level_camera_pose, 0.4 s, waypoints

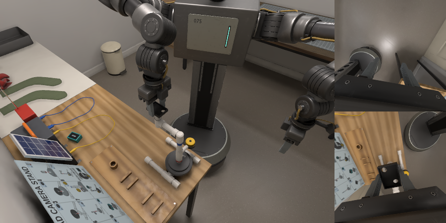R -50 520 496, 0 100 0, 67 0 74, 47. L 434 643 419, 0 100 0, -59 0 -81, 60. Base. Camera 1587, -2 73 68, 100 2 0
R487630374500600500567500574047 L609661355500600500441500419060 B500500500

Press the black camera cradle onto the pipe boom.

R488633374500600501566499575037 L609661355500600501441500419060
